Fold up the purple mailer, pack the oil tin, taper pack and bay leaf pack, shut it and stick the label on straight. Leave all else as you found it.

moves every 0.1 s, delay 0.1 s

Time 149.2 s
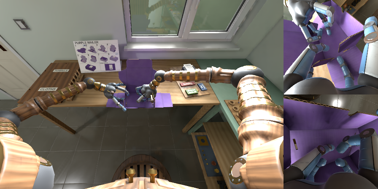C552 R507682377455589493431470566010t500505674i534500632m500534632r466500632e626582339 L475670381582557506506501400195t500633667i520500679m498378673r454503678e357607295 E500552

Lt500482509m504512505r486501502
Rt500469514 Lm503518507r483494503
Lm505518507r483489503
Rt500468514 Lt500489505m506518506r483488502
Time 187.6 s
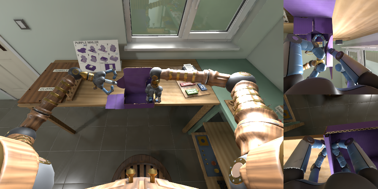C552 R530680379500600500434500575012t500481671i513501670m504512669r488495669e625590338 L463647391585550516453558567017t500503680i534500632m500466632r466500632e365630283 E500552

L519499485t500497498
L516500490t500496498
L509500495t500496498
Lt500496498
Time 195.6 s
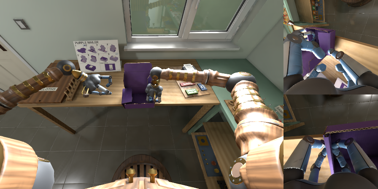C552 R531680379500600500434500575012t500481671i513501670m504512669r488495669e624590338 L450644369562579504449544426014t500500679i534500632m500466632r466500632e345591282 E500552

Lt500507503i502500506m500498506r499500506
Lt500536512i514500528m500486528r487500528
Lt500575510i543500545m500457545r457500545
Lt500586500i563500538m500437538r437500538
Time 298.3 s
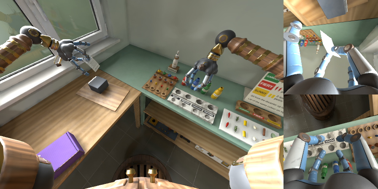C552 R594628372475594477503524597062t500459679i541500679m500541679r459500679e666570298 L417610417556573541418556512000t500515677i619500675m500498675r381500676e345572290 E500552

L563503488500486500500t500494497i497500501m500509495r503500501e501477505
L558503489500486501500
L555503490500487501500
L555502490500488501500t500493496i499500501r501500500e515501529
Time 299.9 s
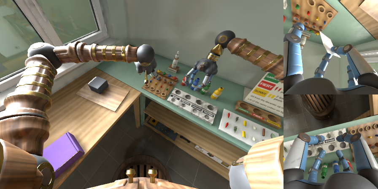C552 R594628371474594477503525597062t500459679i541500679m500541679r459500679e665570298 L518616402501575566434550444000t500514677i615500677m500499675r385500677e413561351 E500552

L513498496
L502501498500499500500t500495497m500508495
Lt500498499m500503499
L499499499i503500498m500502499r497500499
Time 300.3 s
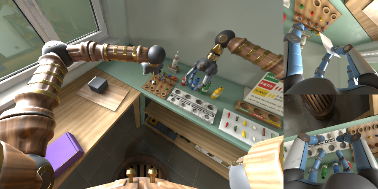C552 R593628371475594477503524597062t500459679i541500679m500541679r459500679e665570298 L522617401498575566436550442000t500514677i615500677m500499676r385500677e419562353 E500552

Lt500498499i505500497r495500498
Li506500497r494500498
L498499499r495500498
hold
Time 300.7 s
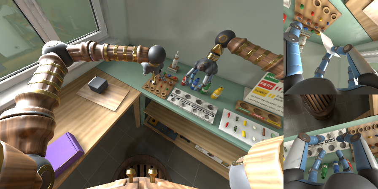C552 R594628371475594477503524597062t500459679i541500679m500541679r459500679e665570298 L522616401498575566436550442000t500515678i621500674m500498676r378500674e418562352 E500552

Li502500499
hold
hold
B500500501
B499499505
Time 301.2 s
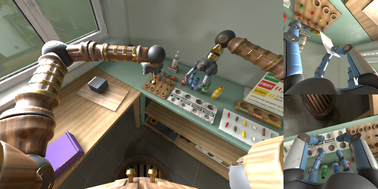C552 R594628371475594477503524597062t500459679i541500679m500541679r459500679e665570298 L522616401499575566436550442000t500515678i623500674m500498676r378500674e418562352 E500552

B497498511
L498499499 B496497518
B494496525
B493496531
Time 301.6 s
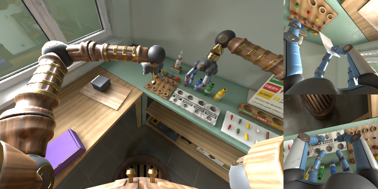C552 R593628371474594477503524597062t500459679i541500679m500541679r459500679e665570298 L521616401498575566436550442000t500515678i623500674m500498676r378500674e418562352 E500552

B492495536
B491493542
B489492548
B488492553
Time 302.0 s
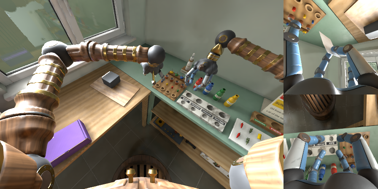C552 R594628371474594477503524597062t500459679i541500679m500541679r459500679e665570298 L521617401499575566436550442000t500515678i623500674m500498676r378500674e418562352 E500552

B488491558
B487490562
B486489566
B485489570
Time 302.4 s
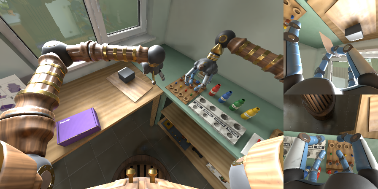C552 R594628371475594477503524597062t500459679i541500679m500541679r459500679e665570298 L521617401499575566436550442000t500515678i623500674m500498676r378500674e418562352 E500552

B484488574
B483487576
B483487578
B483487580
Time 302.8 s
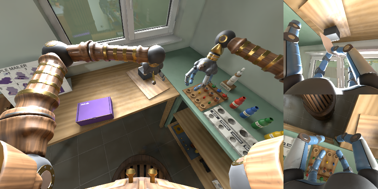C552 R594628371475594477503524597062t500459679i541500679m500541679r459500679e665570298 L521616401499575566436550442000t500515678i623500674m500498676r378500674e418562352 E500552

B483487582
B483487583
B483486583
B482486582
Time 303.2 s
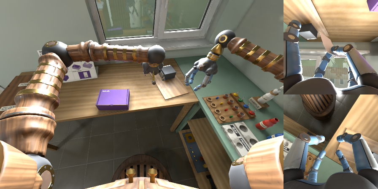C552 R594628371475594477503525597062t500459679i541500679m500541679r459500679e665570298 L521617401499575566436550442000t500515678i623500674m500498676r378500674e418562352 E500552

B482487582
B483487581
B483487579
B484488576
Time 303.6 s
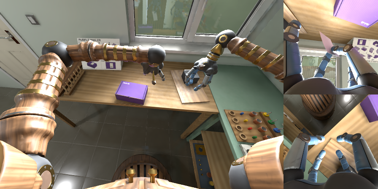C552 R594628371475594477503525597062t500459679i541500679m500541679r459500679e665570298 L521616401499575566436550442000t500515678i623500674m500498676r378500674e418562352 E500552

B485488573
B485488571
B485489567
B486490563
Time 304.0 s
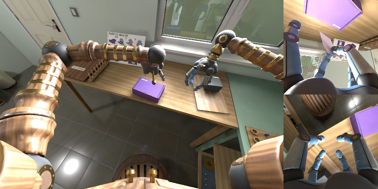C552 R594628371475594477503525597062t500459679i541500679m500541679r459500679e665570298 L521617401499575566436550442000t500515678i623500674m500498676r378500674e418562352 E500552

B487491559
B488492554
B490492548
B491493543
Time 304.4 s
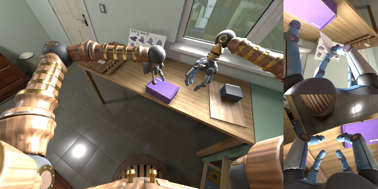C552 R594628372475594477503524597062t500459679i541500679m500541679r459500679e665570298 L522616401499575566436550442000t500515678i623500674m500498676r378500674e418562353 E500552

B492494538
B493495532
B494496526
B496497519
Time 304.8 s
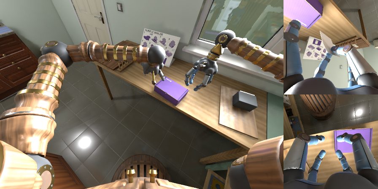C552 R594628371475594477503525597062t500459679i541500679m500541679r459500679e665570298 L521617401499575566436550442000t500515678i623500674m500498676r378500674e418562352 E500552

B497498513
Lt500498499m500503498
Lr499500499
Lm500504498
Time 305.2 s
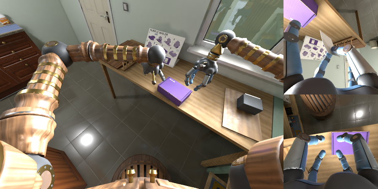C552 R594628372475594477503524597062t500459679i541500679m500541679r459500679e665570298 L521616401499575566436550442000t500515678i623500674m500498676r377500674e418562352 E500552

Lm500503498
hold
hold
R499502506 L507503495503500497500
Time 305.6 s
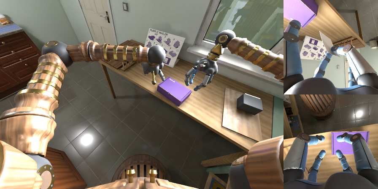C552 R594628371475594477503524597062t500459679i541500679m500541679r459500679e665570298 L521616401499575566436550442000t500515678i623500674m500498676r377500673e418562352 E500552

R499505516 L517508490506500493500
R498509528500499500500 L529516485510500489500t500497499m500504498
R498513537e480503531 L539521480514499485500t500498499e522530504
R498515542 L546523476516499483500t500497498i499500500m500505497r501500501e532537503
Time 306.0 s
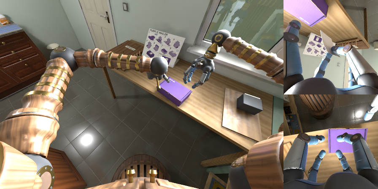C552 R593632383474594476502525597062t500459679i541500679m500541679r459500679e659572307 L534623396509564576446567450000t500515678i623500674m500498676r377500673e425572354 E500552

R499515544 L548523475517500482500t500496497i497500502m500506496r504500502e536541501
R498515542501499499500 L549525474517500481500t500494497i495500502m500508495r505500503e540543498
R498513539502499499500 L548525476517500482500t500493497i495500502m500509495r505500502e543543495
R498509531 L542524481515500485500t500493496i496500502m500510494r504500502e540537493
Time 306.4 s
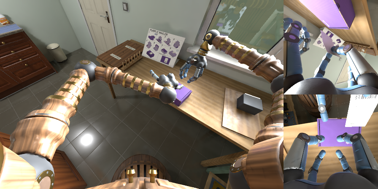C552 R593639402474594475501526597062t500459679i541500679m500541679r459500679e648573321 L557633386522539589468589469000t500514678i618500676m500499676r381500676e443590353 E500552

R499506520 L535524488512501488500t500492496m500511493e534530492
R499502509 L526523498507501493500r502500501e525523492
L519523506503500497500e517516494
L514521509i499500500m500511493e512510496
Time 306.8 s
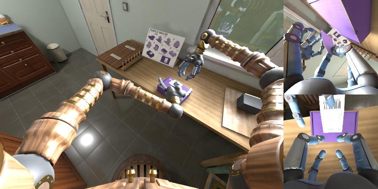C552 R593641408475594476501525597062t500459679i541500679m500541679r459500679e644574325 L569642385525526593478595479000t500514678i616500677m500499676r384500677e453599350 E500552

L510517509e508507497
L504508506
L500502501500501500500
R498499499500499500500 Lt500493496m500509494
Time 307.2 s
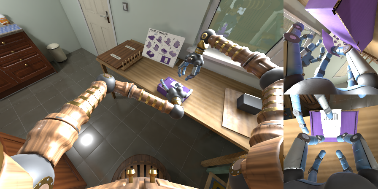C552 R593641408475594477501524597062t500459679i541500679m500541679r459500679e644574325 L572648388526525593478596480000t500514678i615500677m500499676r384500677e457602349 E500552

Lt500496498m500505497
R499499499500500500500 Lt500497498i503500499m500503498r498500499
Li505500498r495500498
Li506500498r494500497
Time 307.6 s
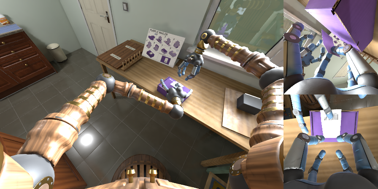C552 R593641408475594477500524597062t500459679i541500679m500541679r459500679e644574325 L573648388526525593478596480000t500515678i618500676m500499676r382500676e457602349 E500552

R498498499 L498499499i504500498
hold
hold
Li502500499r498500499
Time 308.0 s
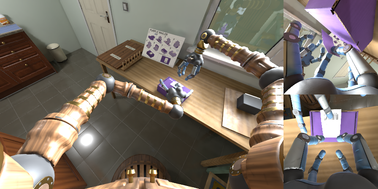C552 R593641408475594477500524597062t500459679i541500679m500541679r459500679e644574325 L572648388526526593478596480000t500515678i623500674m500499676r377500674e457602349 E500552

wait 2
R494503495 L500501500499500500500
R489508490 L501503501498500501500
R487512488 L501505502498500502500
R487513487 L502505502498501503500
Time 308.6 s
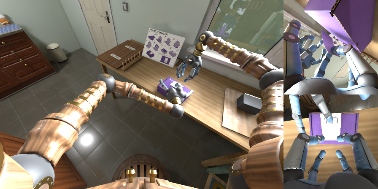C552 R589644405475594477500524597062t500459679i541500679m500541679r459500679e645576324 L573650389526528592477595478000t500515678i623500673m500499676r377500673e457603349 E500552

R486513487 L502505501498501503500
R486512487 L502505501497500503500
R487512488 L502505501497500502500
R489510490 L501504501498501502500
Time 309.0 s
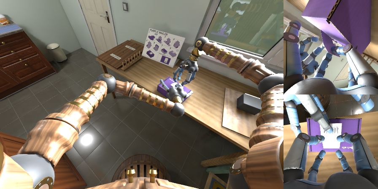C552 R583651400475594477500524597062t500459679i541500679m500541679r459500679e646581322 L574652390525533591473593474000t500515678i623500673m500499676r377500673e459602349 E500552

R493505494 L500502500
hold
L499499499
hold
R499499498
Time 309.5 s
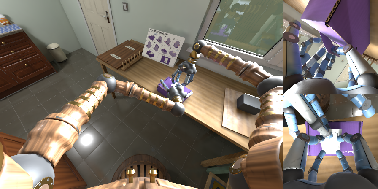C552 R582652399475594477500524597062t500459679i541500679m500541679r459500679e646582321 L575653390525534591471592474000t500515678i623500673m500499676r377500673e459602349 E500552

R500501496 L501498497e504498500
R502504495 L502497496e506497500
R501510496 L502499496
R500514498e497506502
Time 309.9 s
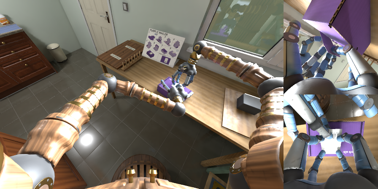C552 R583655398475594477500524597062t500459679i541500679m500541679r459500679e647584320 L576653389525534591471592474000t500515678i623500673m500499676r377500673e460602349 E500552

R499514499 L499500499
R499510500
R499508499i499501500r499502501
Rt500502499m498503501 L499499499t500494497i499500500m499507496r501500501
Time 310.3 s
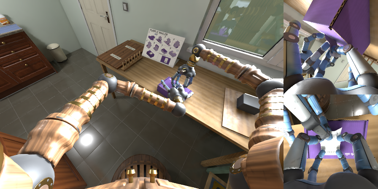C552 R583658398475594477500524597061t500458679i542499679m502538678r461498678e646585321 L576653389525534591471592473000t500517679i623500673m500497677r377500673e460602349 E500552

Ri498502500m497504502r498504502 Lt500492496i496500502m499508495r504500502
Lt500490495i495500502m499509494r505500503
Ri497502499m496505501r497504502 Li495500502m499510494r505500502
Rm496506501r496505502 Lt500489494i496500502m499512493r504500502
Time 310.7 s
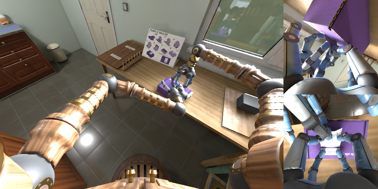C552 R583658398475594477500524597059t500459679i542499679m502538678r462498678e646585321 L576654389525534590471592473000t500517679i618500675m500498677r381500676e460602349 E500552

Ri497503499m496506502r495505502 L499499499500500500500t500488494m499512492
Ri496503499m496506502
Rt500501500m496507503r494506503 Lr501500500
Li499500500
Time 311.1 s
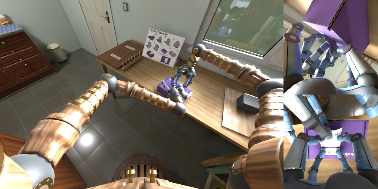C552 R583658398475594477500524597060t500459679i542499679m501539678r461498678e646585321 L576654389525535590471592473000t500516679i616500677m500499676r383500677e460602349 E500552

Rt500501500m496507503r494506503 Lt500491495m499510494
Rm496507503r493507503 Lt500496498m499504498
Ri496502500m496508503 Lt500501500i501500500m500499500
Lt500501500
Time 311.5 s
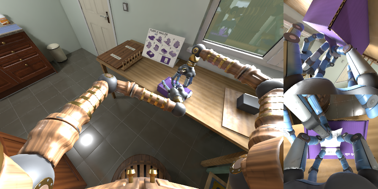C552 R583658398475594477500524597060t500460679i541500679m500539678r461499678e646585321 L576654389525534590471592473000t500517679i616500677m500498677r384500677e460602349 E500552

Rr492507503 Lt500502500m500498500
Rm496509503 L499500500m500497500
Rt500499500i496502499r491508503 Lt500504499i502500499m500495500r497500499
Li515500492m500489501r484500492
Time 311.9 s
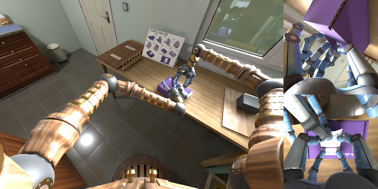C552 R583658398476594477500524597060t500460679i541500679m500539678r461499678e647585321 L576653390525534590471592473005t500520680i617500677m500495676r384500677e460602349 E500552

R500506499 Lt500503499i519500489m500489502r480500488
Ri497502498m496509504r490507503 Li519500488r482500488
Ri497501498m496510504 Li515500489r485500489
Li511500492m500498501
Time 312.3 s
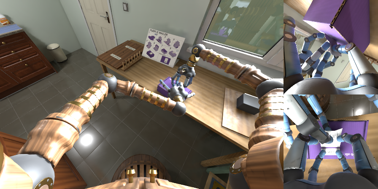C552 R583658398475594477500523597061t500459679i540501679m500539678r461500678e647585321 L576653390525535590471592472017t500521679i639500663m500485678r361500663e460602350 E500552

Rr490508503 Lr493500495
Rr489508503 Li503500497
Rm496511504 Lt500502500m500499500
Li503500497
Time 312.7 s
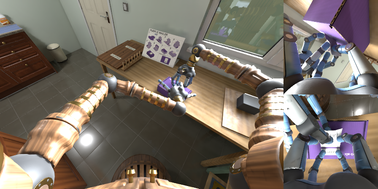C552 R583658398475594477500523597061t500459679i540501678m500540679r460500678e647585321 L576653390525535590471592472018t500521678i643500661m500484679r355500659e460602350 E500552

Li503500497r498500498
Ri498500500m497512504r489507503 Lt500502501r498500498
hold
Rr488507504 Li503500497
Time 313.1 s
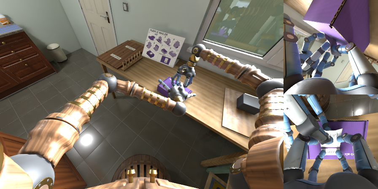C552 R583658398475594477500523597061t500459679i540501679m500540679r460500678e647585321 L576653390525535590471592472018t500521678i642500661m500483679r356500659e461602350 E500552

Ri499500500 Lr497500497
L499501499i503500497
R500505499m497513504 L497499497i503500497
R500503499 L494497495500500501500i503500497
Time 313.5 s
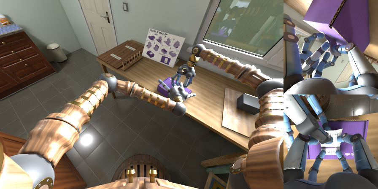C552 R583658398475594477500523597061t500459679i540501679m500540679r460501679e647584321 L576653389525535590471592473020t500523679i640500663m500483679r356500660e460602350 E500552

R500496499499500501500i499499500r487507504 L495496496i506500495
R498489498498500502500r487506503
R492487492497500503500i500498500r490503502 Lt500496498i505500496
R486488486496500504500m500503500r499498500 Lt500497499i503500497
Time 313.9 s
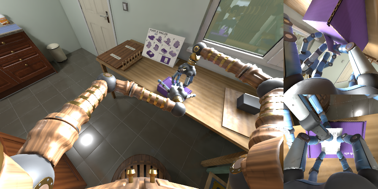C552 R581654396473593475500526597073t500459679i539501679m497551682r449507682e647584320 L574652388525536590470591472020t500523679i645500659m500483679r356500660e459601349 E500552

R486493486496500504500m502493498r508494498
R489500489i501500500m503490497r510494497
R493507494499500502500m502491497r508496497e497505502 Lt500499500
R497512497m501495498
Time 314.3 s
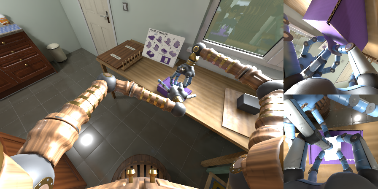C552 R576654392469591472499529596064t500459679i540500679m499543680r457500679e647586320 L574652388525535590470591472018t500521679i646500658m500483679r356500660e459601349 E500552

R498513498
R498512498
R499508499
R498506498r496502503
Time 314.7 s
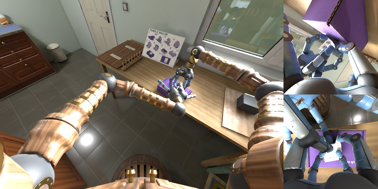C552 R577658392469591472499529596061t500459679i540500679m501540678r463498676e647588319 L574652388525536590470591472022t500525681i646500657m500483679r356500660e459601349 E500552

Rm498501501r494503504 Lt500495497
Rr493504504 Lt500494497
Rm497502502r493504504
Lt500500501
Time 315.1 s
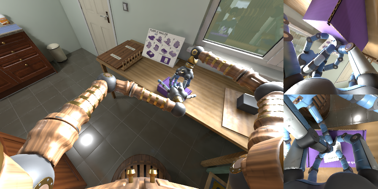C552 R577658392469591472499529596060t500459679i540500679m501538678r462499678e647588319 L574652388525535590470591473017t500520678i646500657m500483679r356500660e459601349 E500552

Rm497504502r493504503
R498503498
R499497499m497505502 Lt500499500
R499490499r492504503 Lt500498499
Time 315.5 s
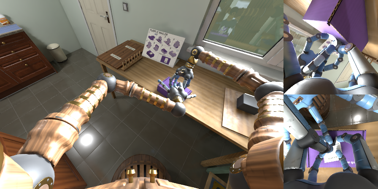C552 R576658392469591472499529596061t500459679i540500679m500540679r460501679e647588320 L574652388525535590470591472018t500521679i646500657m500483679r356500660e459601349 E500552

R500483500 Lt500497500
R502480502500500499500m501499500r500499500 Lt500497500
R508482507502500497500m502498499r504497498e498485506
R513485512503500496500e498483506
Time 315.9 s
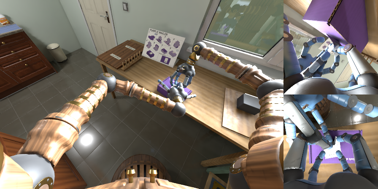C552 R578651394471592473500528596063t500459679i540500679m499542680r456501680e647583320 L574652388525535590470591473014t500517679i646500657m500483679r356500660e459601349 E500552

R514488513504500496500r503499498
R512491511503500497500
R507494506502500498500
hold
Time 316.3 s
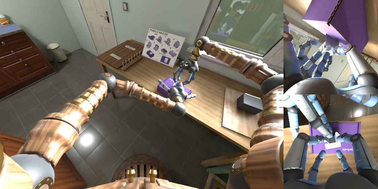C552 R584647399475594477501524597062t500459679i540500679m500541679r459500679e647578321 L574652388525535590470591472014t500517679i646500657m500483679r356500660e459601349 E500552

hold
hold
hold
L499498499t500506500m500494500
L499497500t500511500m500488500
